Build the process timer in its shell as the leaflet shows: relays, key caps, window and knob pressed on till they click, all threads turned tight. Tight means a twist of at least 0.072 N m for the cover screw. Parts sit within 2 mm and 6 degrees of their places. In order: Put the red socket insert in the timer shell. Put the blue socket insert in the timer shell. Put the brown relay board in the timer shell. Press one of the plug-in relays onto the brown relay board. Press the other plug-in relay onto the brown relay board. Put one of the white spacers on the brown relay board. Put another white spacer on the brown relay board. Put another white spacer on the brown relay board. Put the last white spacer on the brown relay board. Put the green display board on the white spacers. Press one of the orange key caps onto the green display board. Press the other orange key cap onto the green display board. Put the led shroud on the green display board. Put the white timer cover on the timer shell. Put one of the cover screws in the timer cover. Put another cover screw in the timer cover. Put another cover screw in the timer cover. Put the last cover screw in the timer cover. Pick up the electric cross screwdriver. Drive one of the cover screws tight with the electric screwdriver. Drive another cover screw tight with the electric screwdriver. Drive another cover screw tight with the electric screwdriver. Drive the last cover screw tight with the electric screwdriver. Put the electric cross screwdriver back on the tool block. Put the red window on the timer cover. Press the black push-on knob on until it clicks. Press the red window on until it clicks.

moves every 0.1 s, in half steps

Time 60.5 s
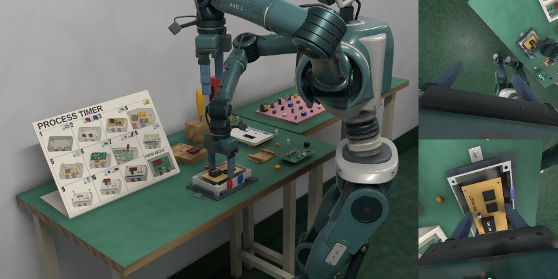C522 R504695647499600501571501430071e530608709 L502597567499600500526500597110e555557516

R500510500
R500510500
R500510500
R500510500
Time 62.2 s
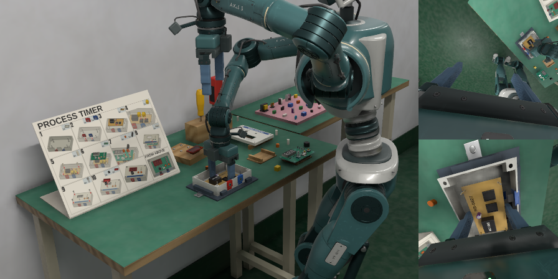C522 R504702647500600501571501430071e530613708 L502597567499600500526500597110e555557516

hold
hold
R500500500500500500510
R500500500500500500506
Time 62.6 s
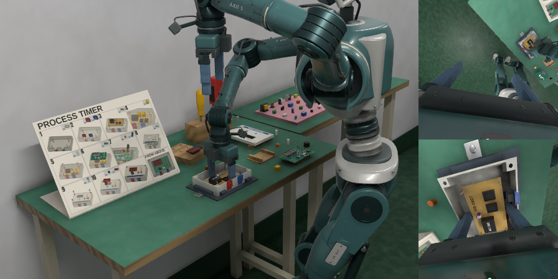C522 R504702647500600501571501430080e530613708 L502597567499600500526500597110e555557516

hold
R500498500
R500492500
R500476500
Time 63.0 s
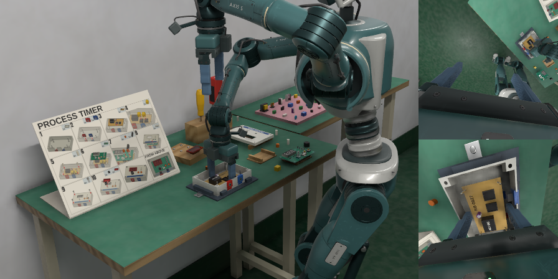C522 R504700647500600501571501430077e530612708 L502597567499600500526500597110e555557516

R501460502
R500458500
R500470500
R500484500
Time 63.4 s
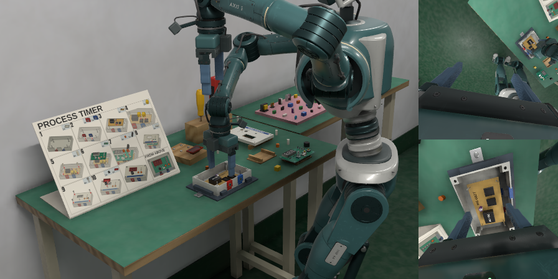C522 R504693648500600501571501430077e530608710 L502597567499600500526500597110e555557516

hold
hold
R500488500500500500460
R500476500500504500460
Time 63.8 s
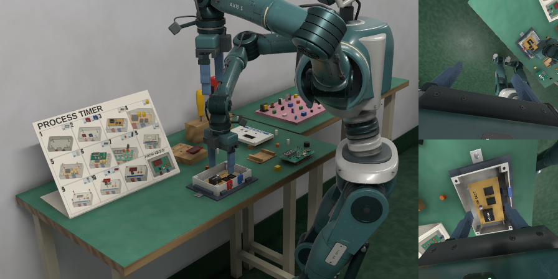C522 R504690647500600500571501429066e530607711 L502597567499600500526500597110e555557516

R500472500500522500465
R504476502502546499500e499482503
R513482506500564500500
R523488512500572500500
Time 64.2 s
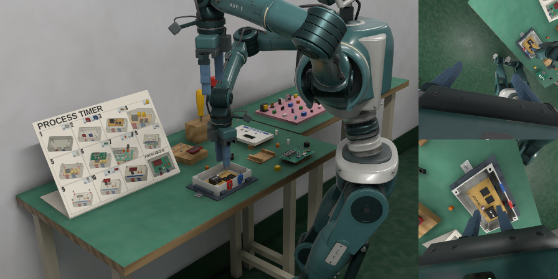C522 R506686648500600501540501408036e530604712 L502597567499600500526500597110e555557516

R530494515500576500500
R532498514500578500500
R532500514500580500500e507494519
R532500514502578499500e507494519
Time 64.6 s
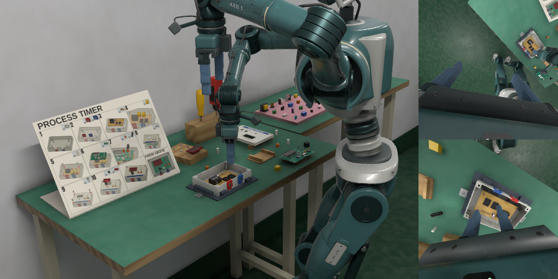C522 R513685651500600500483500402036e532603717 L502597567499600500526500597110e555557516

R532500514502578499500
R532502514500578500500
R530500515500578500500
R532500514500578500500
